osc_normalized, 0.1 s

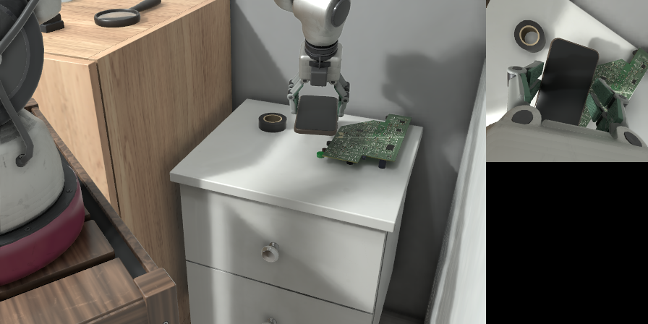R 945 225 102, 23 25 -94, 74 -67 0, 86. Camera 247 -569 562, 47 73 -50, 84 -54 -1

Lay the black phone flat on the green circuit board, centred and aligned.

[0.131, -0.070, -0.013, 0.000, 0.001, -0.065, -0.36]
